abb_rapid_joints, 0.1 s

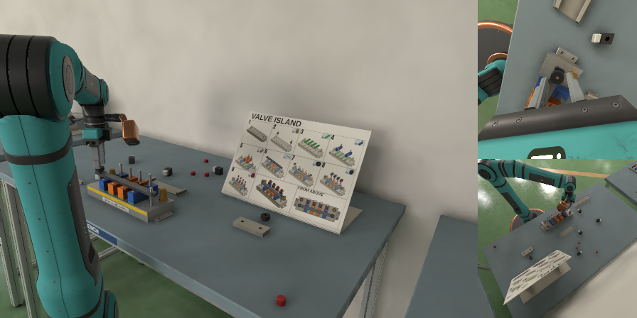R joints -37 -18 122 0 76 100, 383 244 106, 1 0 -100, 89 46 1, 35. Camera -385 -568 469, 88 37 -31, 40 -92 4
MoveAbsJ [-37.3,-18.1,122.1,-0.2,75.7,99.8], vmax, fine, tool0;
g_MoveTo 35.3;

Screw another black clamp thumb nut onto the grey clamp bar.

MoveAbsJ [-34.8,-19.5,119.8,-0.1,79.3,92.8], vmax, fine, tool0;
